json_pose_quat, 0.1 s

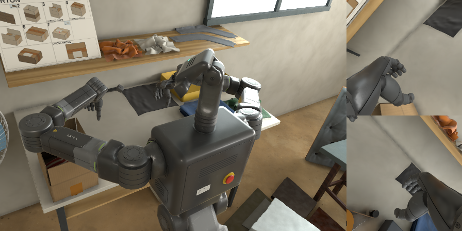R 500 -170 1003, 1 0 -100, 98 20 0, 57, tips 15 11 124, 21 83 125, 4 83 125, -13 84 121, -28 86 110. L 557 140 987, 0 0 -100, -99 15 0, 58, tips 15 -10 124, 21 -83 125, 4 -83 125, -12 -84 122, -28 -86 109. Base. Camera -489 484 1805, 64 -48 -60, -53 -84 10
{"right": {"position": [0.500, -0.170, 1.003], "rotation": [0.003, 0.631, 0.776, 0.000], "gripper": 0.057, "thumb": [0.015, 0.011, 0.124], "index": [0.021, 0.083, 0.125], "middle": [0.004, 0.083, 0.125], "ring": [-0.013, 0.084, 0.121], "little": [-0.028, 0.086, 0.110]}, "left": {"position": [0.557, 0.140, 0.987], "rotation": [0.001, -0.654, 0.757, 0.001], "gripper": 0.058, "thumb": [0.015, -0.010, 0.124], "index": [0.021, -0.083, 0.125], "middle": [0.004, -0.083, 0.125], "ring": [-0.012, -0.084, 0.122], "little": [-0.028, -0.086, 0.109]}, "base": [0.000, 0.000, 0.000]}

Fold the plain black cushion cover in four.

{"right": {"position": [0.500, -0.167, 1.004], "rotation": [0.004, 0.631, 0.776, 0.000], "index": [0.021, 0.082, 0.126], "little": [-0.027, 0.086, 0.110]}, "left": {"position": [0.556, 0.143, 0.987], "rotation": [0.000, -0.654, 0.757, 0.000]}, "base": [0.003, -0.005, -0.012]}
